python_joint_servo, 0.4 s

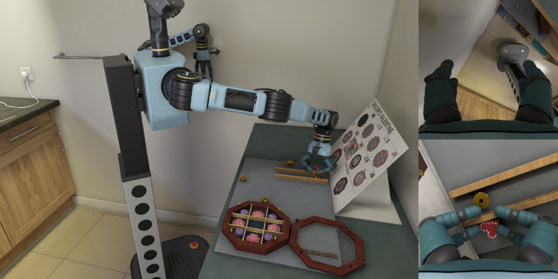R joints 79 25 -108 47 -85 80 76, 554 -281 13, -19 -14 -97, -60 80 0, 17, tips 19 -17 108, 19 16 107, -19 20 109, -19 -20 109. L joints 110 95 -87 130 -76 108 -53, 322 360 284, 0 0 -100, 0 -100 0, 112, tips 19 66 131, 19 -66 131, -19 -66 131, -19 66 131. Torso joints 751. Base. Camera -134 -1072 662, 28 85 -44, 94 -33 -4
right.servo_j([1.386, 0.442, -1.885, 0.826, -1.487, 1.403, 1.329])
right.gripper.move(0.017)
right.move_thumb(0.019, -0.017, 0.108)
right.move_index(0.019, 0.016, 0.107)
right.move_middle(-0.019, 0.020, 0.109)
right.move_ring(-0.019, -0.020, 0.109)
left.servo_j([1.919, 1.653, -1.516, 2.269, -1.329, 1.893, -0.917])
left.gripper.move(0.112)
left.move_thumb(0.019, 0.066, 0.131)
left.move_index(0.019, -0.066, 0.131)
left.move_middle(-0.019, -0.066, 0.131)
left.move_ring(-0.019, 0.066, 0.131)
torso.move(0.751)
base.move(0.000, 0.000, 0.000)

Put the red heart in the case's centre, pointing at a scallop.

right.servo_j([1.401, 0.457, -1.885, 0.854, -1.488, 1.415, 1.339])
right.gripper.move(0.014)
right.move_thumb(0.019, -0.016, 0.108)
right.move_index(0.019, 0.014, 0.107)
right.move_middle(-0.019, 0.014, 0.107)
right.move_ring(-0.019, -0.014, 0.107)
left.move_index(0.019, -0.066, 0.132)
base.move(0.000, 0.000, 0.001)
